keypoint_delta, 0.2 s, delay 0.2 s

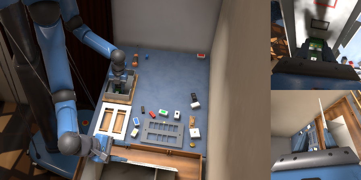R -40 1054 623, 80 57 20, -20 56 -80, 46. L -93 1350 1186, -2 99 -12, 98 0 -17, 39. Base. Camera 2214, 0 75 66, 100 0 0

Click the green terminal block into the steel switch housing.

R500500500500500500500500500 L500508500492499501509500498 B500500500
